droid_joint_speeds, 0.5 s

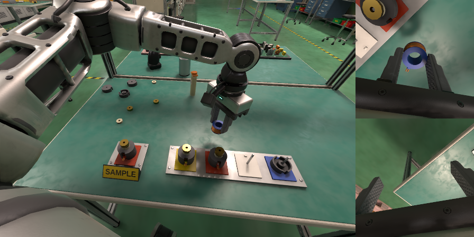R joints 41 107 -7 114 -61 115 -145, 250 -420 281, 0 1 -100, 20 98 1, 110. L joints 103 19 -105 93 102 -80 35, 440 41 82, 0 1 -100, 60 80 0, 37. Torso joints 325. Base. Head 24 45. Camera 115 33 401, 65 29 -70, 41 -91 0

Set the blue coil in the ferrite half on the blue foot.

[0.00, 0.00, 0.00, 0.00, 0.00, 0.00, 0.00, 0.00, -0.05, -0.37, 0.18, -0.26, 0.00, -0.13, -1.34, 0.69, 0.000, 0.000, 0.000, 0.000, 0.00, 0.00]
